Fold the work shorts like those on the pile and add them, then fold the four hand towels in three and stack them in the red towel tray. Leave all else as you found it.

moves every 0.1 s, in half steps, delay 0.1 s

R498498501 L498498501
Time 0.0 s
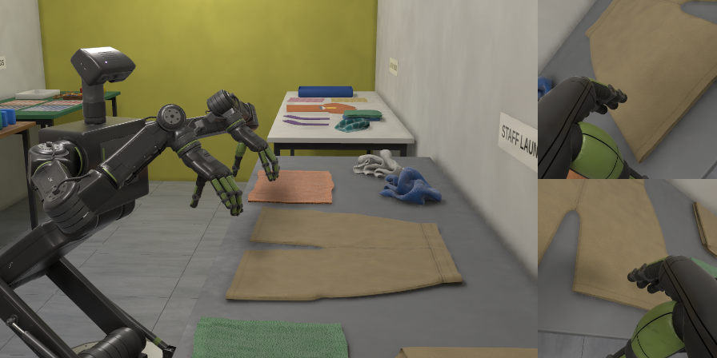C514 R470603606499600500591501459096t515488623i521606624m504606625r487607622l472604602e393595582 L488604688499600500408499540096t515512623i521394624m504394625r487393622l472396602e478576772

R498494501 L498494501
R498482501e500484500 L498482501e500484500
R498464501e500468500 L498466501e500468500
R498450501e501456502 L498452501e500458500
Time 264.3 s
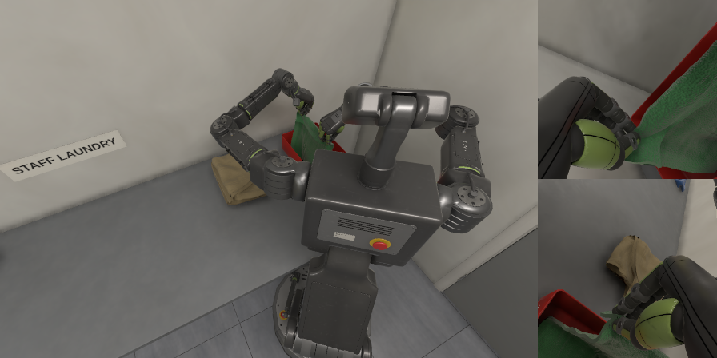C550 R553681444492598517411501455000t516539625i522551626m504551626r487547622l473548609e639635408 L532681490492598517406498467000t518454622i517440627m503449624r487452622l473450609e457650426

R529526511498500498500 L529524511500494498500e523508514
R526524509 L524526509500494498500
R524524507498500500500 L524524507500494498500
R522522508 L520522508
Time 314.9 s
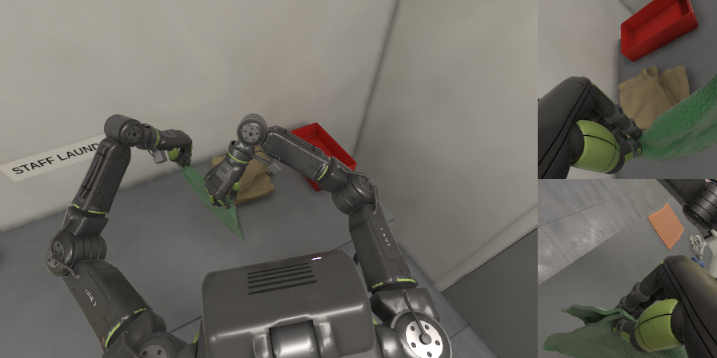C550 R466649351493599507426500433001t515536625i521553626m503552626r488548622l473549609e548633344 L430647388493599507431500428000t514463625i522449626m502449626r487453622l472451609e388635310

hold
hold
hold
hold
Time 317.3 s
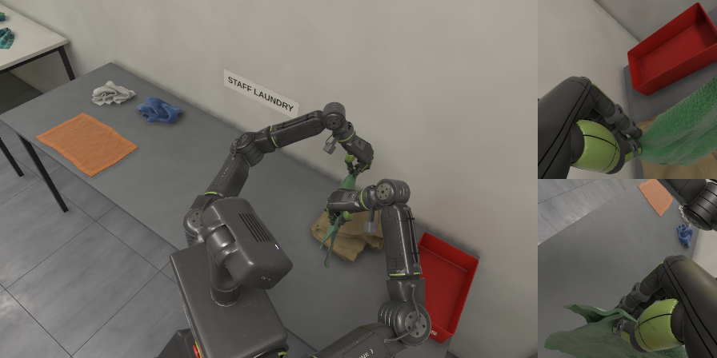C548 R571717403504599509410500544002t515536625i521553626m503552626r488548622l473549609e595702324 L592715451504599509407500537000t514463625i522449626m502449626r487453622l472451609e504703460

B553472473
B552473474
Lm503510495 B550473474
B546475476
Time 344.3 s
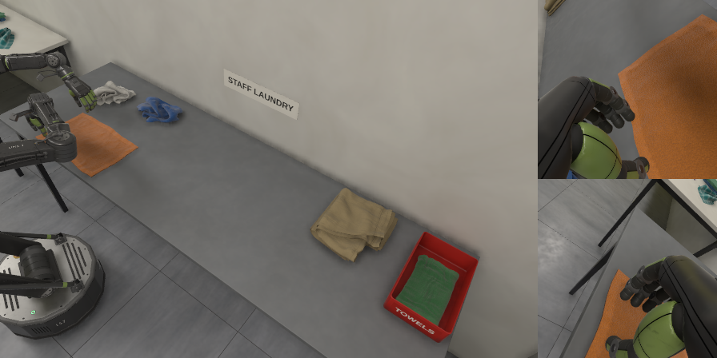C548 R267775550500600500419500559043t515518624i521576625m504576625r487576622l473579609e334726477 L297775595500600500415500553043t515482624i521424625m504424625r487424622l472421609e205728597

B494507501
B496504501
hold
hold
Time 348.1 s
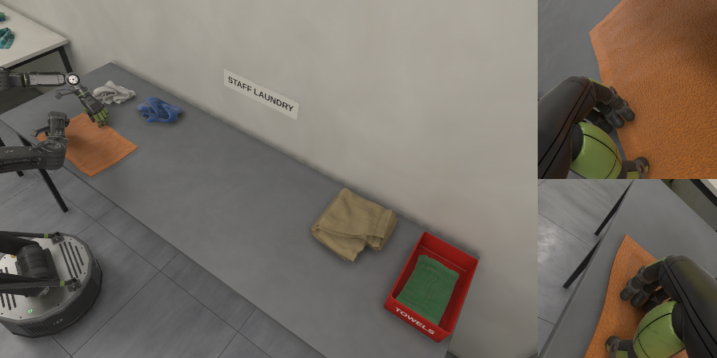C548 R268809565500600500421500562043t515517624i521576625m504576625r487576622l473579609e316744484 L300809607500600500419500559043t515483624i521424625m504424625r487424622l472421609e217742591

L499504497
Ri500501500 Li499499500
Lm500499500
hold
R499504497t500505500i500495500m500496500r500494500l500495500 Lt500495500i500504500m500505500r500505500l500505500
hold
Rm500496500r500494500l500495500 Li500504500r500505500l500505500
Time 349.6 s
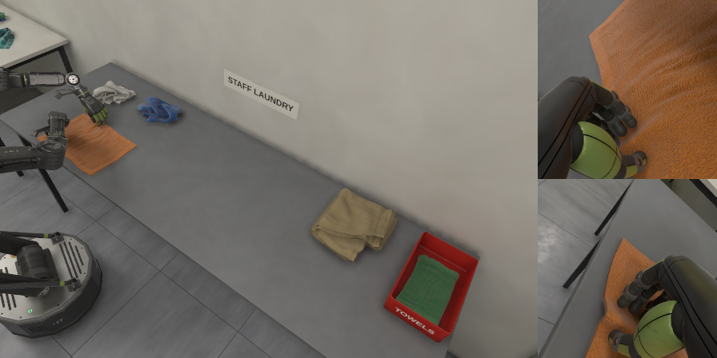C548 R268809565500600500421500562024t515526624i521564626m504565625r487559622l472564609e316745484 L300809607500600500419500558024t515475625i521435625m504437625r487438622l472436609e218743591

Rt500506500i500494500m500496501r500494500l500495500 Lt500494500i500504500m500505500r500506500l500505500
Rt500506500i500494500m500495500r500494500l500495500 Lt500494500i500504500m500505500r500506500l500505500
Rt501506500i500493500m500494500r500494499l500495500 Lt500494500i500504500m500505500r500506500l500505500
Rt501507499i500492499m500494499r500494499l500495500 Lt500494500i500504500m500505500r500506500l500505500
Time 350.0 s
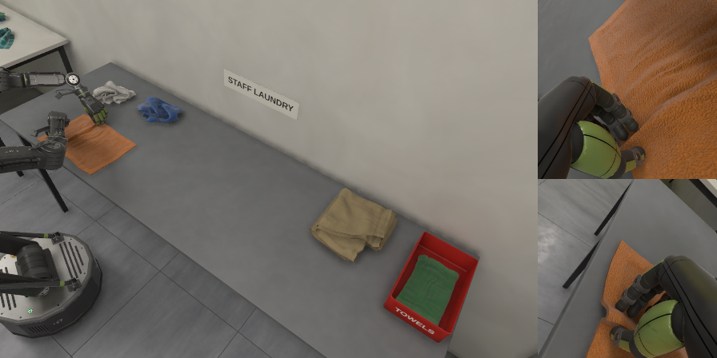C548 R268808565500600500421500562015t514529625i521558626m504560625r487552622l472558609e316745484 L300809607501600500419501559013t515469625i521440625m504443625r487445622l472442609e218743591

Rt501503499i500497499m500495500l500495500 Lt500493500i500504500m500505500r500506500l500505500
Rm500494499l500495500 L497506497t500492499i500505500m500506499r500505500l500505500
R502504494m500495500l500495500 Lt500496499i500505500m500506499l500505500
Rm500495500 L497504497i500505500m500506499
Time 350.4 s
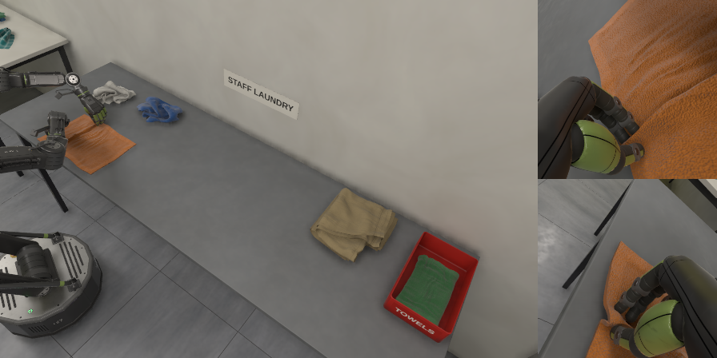C548 R268808565500600500421499562011t515530625i521557626m504554625r487547621l472552609e316745484 L300809607501600500419501559005t515466625i521444626m504447626r487452622l472448609e217743591

Rm500494500 Li500506500m500504500
R499506496i500497499m500496499r501501500 Li500506499m500500499
Rt501516496i499491497m500496497r501500500 Lt500495499i500506499m500502499
R502504494t503528490i499484494m501494495 Lt501483495i500508497m501505498
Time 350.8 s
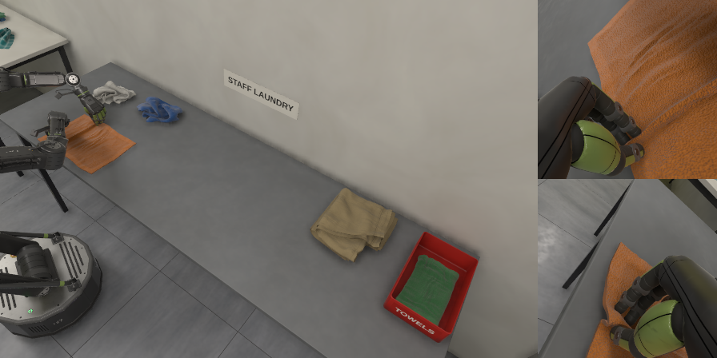C548 R268808565500600500421499562010t515529625i521557626m504551626r488547621l472549609e316745484 L300809607501600500419501559004t515467625i521448626m504449626r487453622l472451609e217743591

R502504494t504537485i499480492m501491495 Lt503471489i499514494m501509496
Rt505534485 Lt504463483i498517492m501511495
Rr500499500 L499506497t504462483i497517492m501511495
R497506495t504532486m501489495
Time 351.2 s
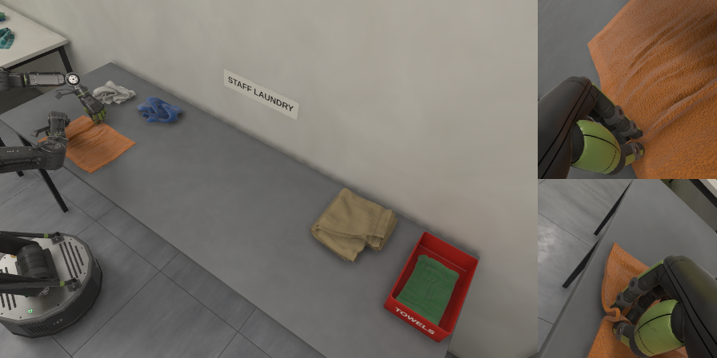C548 R268809565500600500421500562002t514535624i527552625m504552626r488549622l472549609e316745484 L300809607501600500419501559000t516466625i522450625m504451625r487453622l472451609e217743591

Rm501488495 L499504497i497519491
R499504496
R499504496t505533485
Ri491485493m503488494
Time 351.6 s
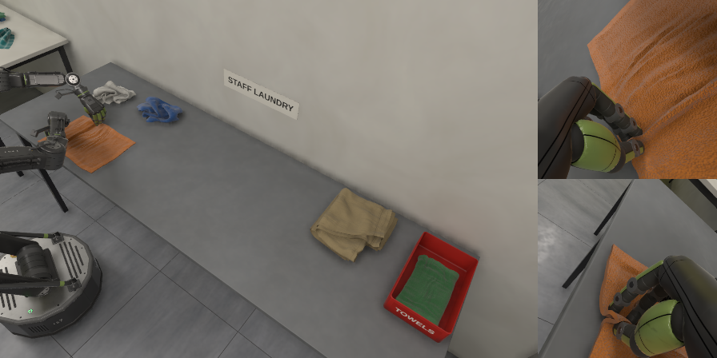C548 R268809565500600500421500562002t513534624i528551625m501551626r487548622l472549609e316745484 L300809607501600500419501559000t517464625i521448626m508451626r487453622l472451609e217743591

hold
Rt506534485
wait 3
Ri491484493
hold
hold
Ri493483492m503487494
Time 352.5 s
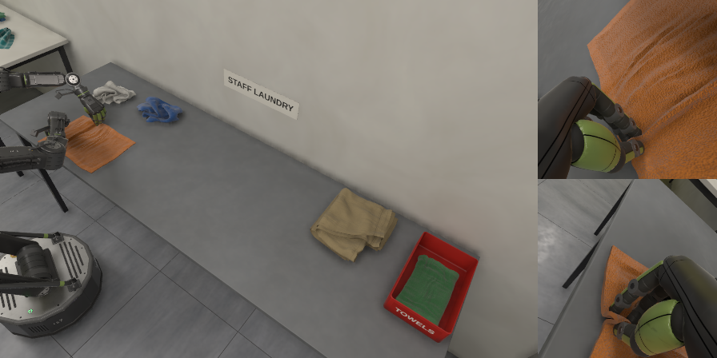C548 R268808565500600500421500562002t512534624i525551626m501551626r487548622l472549609e316745484 L300809607501600500419501559000t517464625i521448626m508451626r487453622l472451609e217743591

hold
hold
Rt507535484i494482492
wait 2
Rm504487494
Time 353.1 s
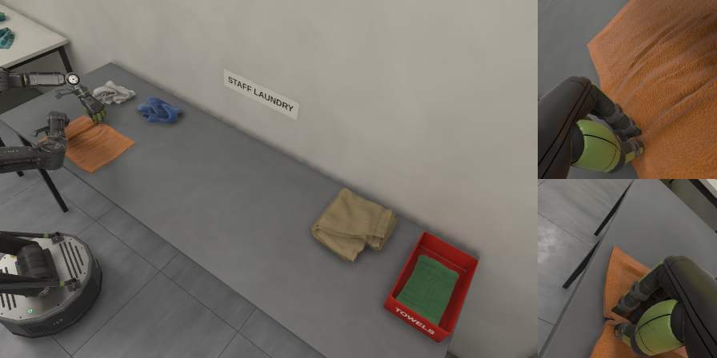C548 R268808565500600500421500562002t511534624i522551626m501551626r487548622l472549609e316745484 L300809607501600500419501559000t517464625i521448626m508451626r487453622l472451609e217743591

Ri497481491
hold
Rm501486493
R500504494
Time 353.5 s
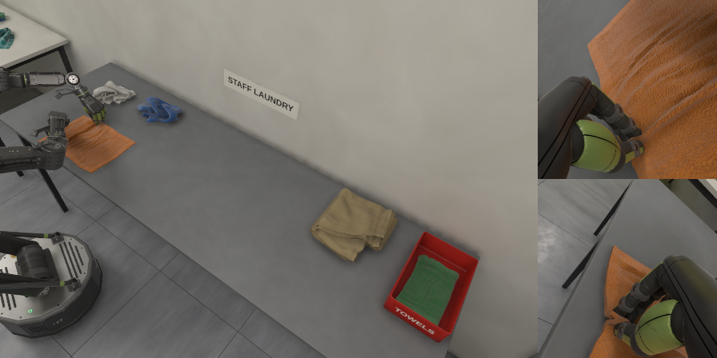C548 R268808565500600501421499562002t512535624i521551626m505552627r487548622l472549609e316745484 L300809607501600500419501559000t517464625i521448626m508451626r487453622l472451609e217743591

R501494492 L499494496
R503484492 L501482496
R503472492 L504470495
R503464492 L504462493
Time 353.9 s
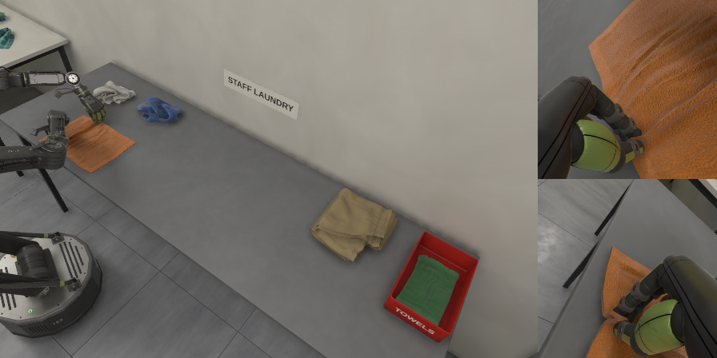C548 R269805565500600500421500562002t513535624i521552626m506553628r487548622l472549609e318743484 L300806606500600500419500559000t517464625i521449626m508451626r487453622l472451609e217741592

R505458491 L505456491
R505452491 L505450491
R505446491 L505444491
R507438492m499485492 L506438494
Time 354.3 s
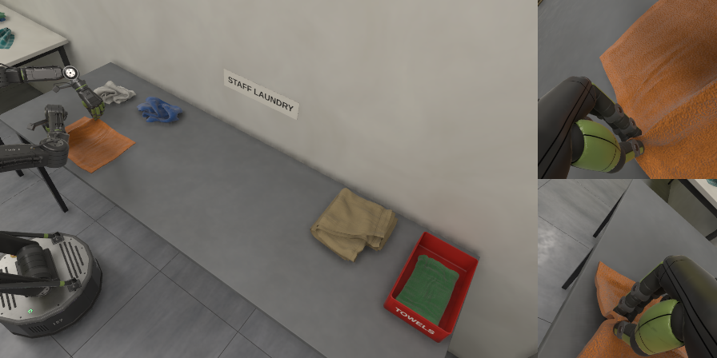C548 R270797564500600500421500562002t513535624i521552626m506553628r487548622l472549609e321740483 L301797605500600500419500559000t517464625i521449626m508451626r487453622l472451609e216739593

R507430492e521460501 L507430492
R508424490500498500500 L507420492500498500500
R508416490 L507414492
R508408490500498500500e518450502 L507408492500496500500e504462512
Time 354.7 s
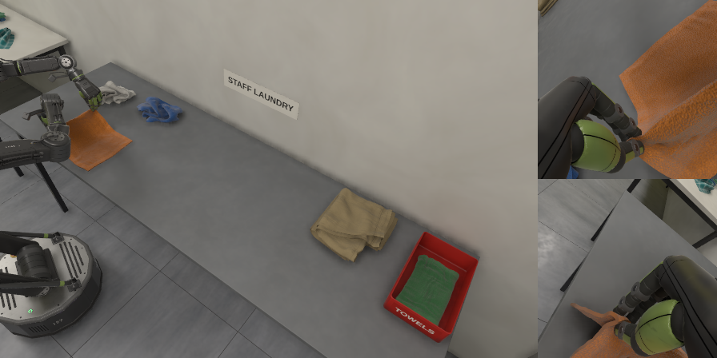C548 R272779562500600500421500561002t512535624i521552626m502553627r488548622l472549609e327730482 L303779604500600500419500558000t517464625i521449626m508451626r487453622l472451609e215732596

R509402490500496500500e520428504 L509400492
R510398489501496498500e518420504 L509396492500496500500
R512394489501496498500e512422502 L509394492500496500500
R512394489500496500500e509426499 L506394496501496498500
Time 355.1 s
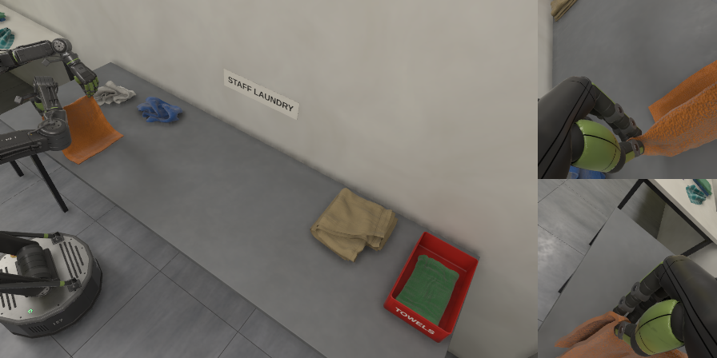C548 R274761561501600501419500559002t512535624i521552626m502552627r488548622l472549609e330718482 L305761603500600500417500556000t517464625i521449626m508451626r487453622l472451609e216725598

R514394490500496500500 L505394497501496498500
R514400490500496500500e501444498 L503400499502494501500
R518398491503490499500 L504396501502490501500
R522400490503486499500 L503400503503486499500
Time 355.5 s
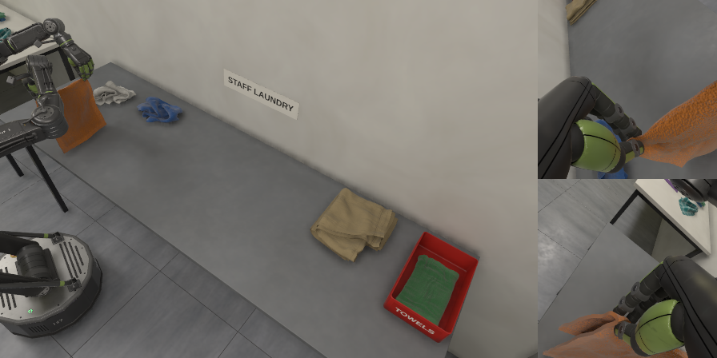C548 R278735560501600502417500555002t512535624i521552626m502552627r488548622l472549609e332700481 L307735604501600501414500551000t516464625i521449626m508451626r487453622l472451609e220714599

R527414490503486499500 L501414504503484499500
R528428492503486499500 L500426506504484499500
R530446491503484499500 L503444505504482499500
R531462489503482497500 L506460502505482497500
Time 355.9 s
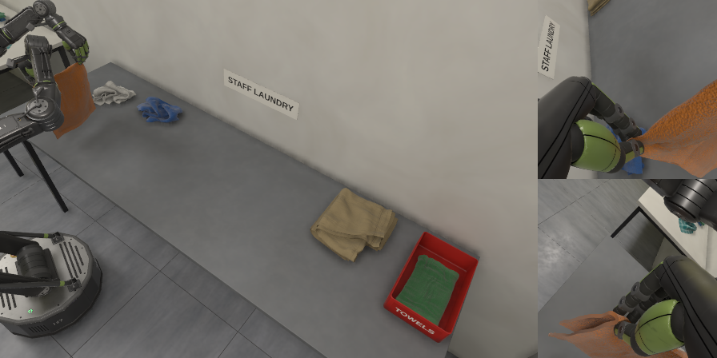C548 R284719559501600504411499545002t512535624i521552626m502552627r488548622l472549609e331694482 L307719606502600504408500540000t516464625i521449626m508451626r487453622l472451609e223706599

R535472490503484497500 L508472501505482497500
R535478490503486497500 L508478501503484499500
R531484489503488499500 L507484498503486499500
R529486489503488499500 L507486498503488499500
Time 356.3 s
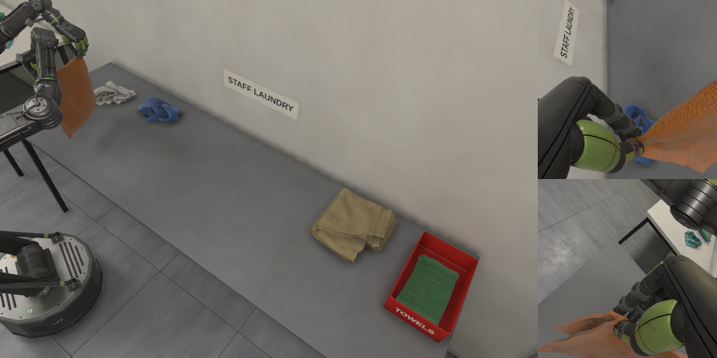C548 R292715557502600507406499535002t513536624i521552626m502552627r488548622l472549609e331693481 L309715607502600507404500528000t516464625i521449626m508451626r487453622l472451609e223704599

R527490490501490498500e499492497 L505490497503490499500
R524492491501492498500e499492497 L505492497503492499500
R513496494 L501494498503494499500
hold
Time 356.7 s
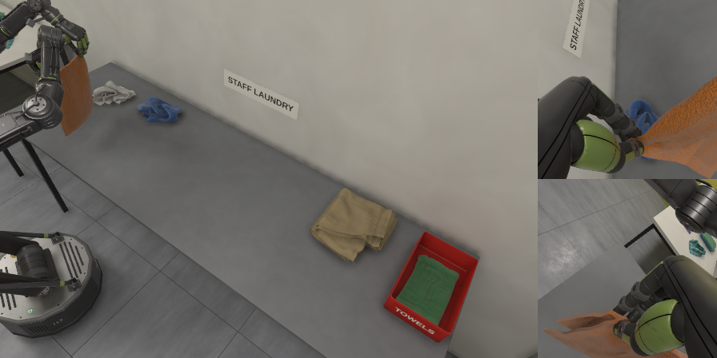C548 R297713556502600508404500529002t513536624i521552626m502552627r488548622l472549609e331692480 L310713607502600509403500522000t516464625i521449626m508451626r487453622l472451609e223703599

L499498497
hold
hold
hold
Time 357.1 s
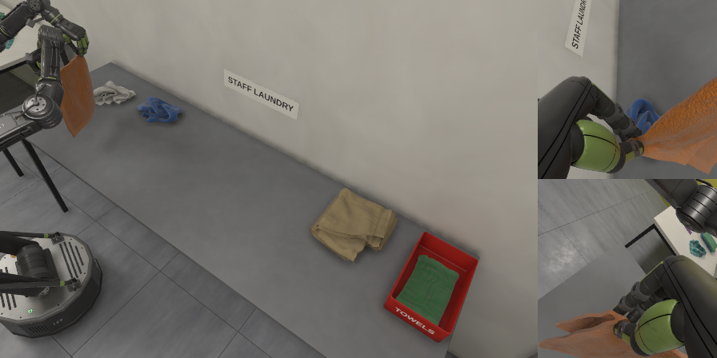C548 R297713556502600507404500529002t513536624i521552626m502552627r488548622l472549609e331692481 L310714607502600509402500522000t516464625i521449626m508451626r487453622l472451609e223703599

L499498496
L500498494
R499498496
hold
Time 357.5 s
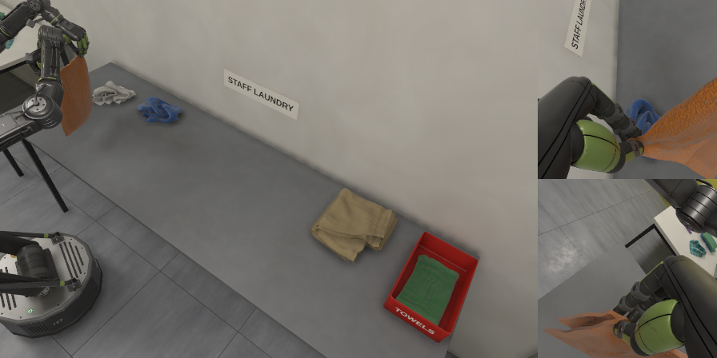C548 R297713556502600507404500529002t513536624i521552626m502552627r488548622l472549609e331692480 L311714607502600509402500522000t516464625i521449626m508451626r487453622l472451609e223704599

hold
hold
hold
hold
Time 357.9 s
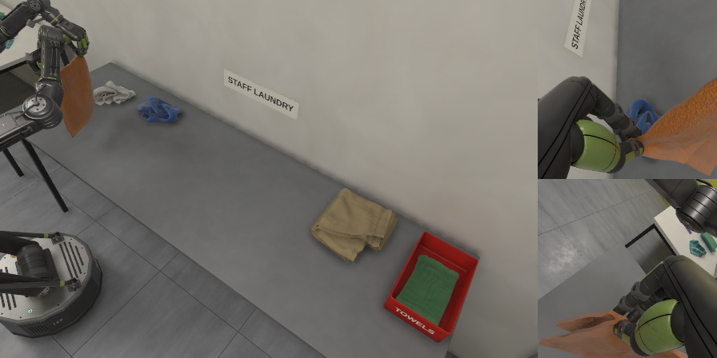C548 R297713556502600507404500529002t513536624i521552626m502552627r488548622l472549609e331692480 L311714607502600509402500522000t516464625i521449626m508451626r487453622l472451609e223704599

hold
hold
hold
hold
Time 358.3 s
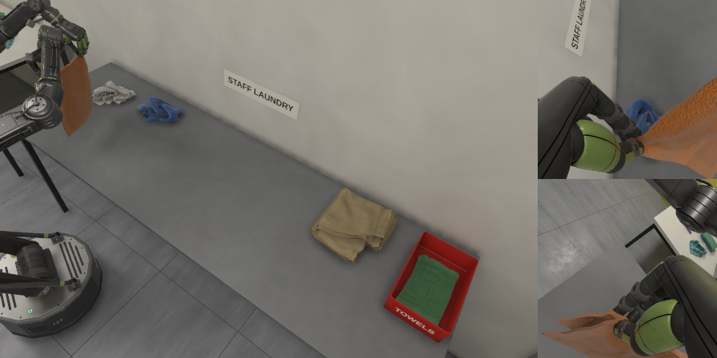C548 R297713556502600507404500529002t513536624i521552626m502552627r488548622l472549609e331692480 L311714607502600509402500522000t516464625i521449626m508451626r487453622l472451609e223704599

hold
hold
hold
hold
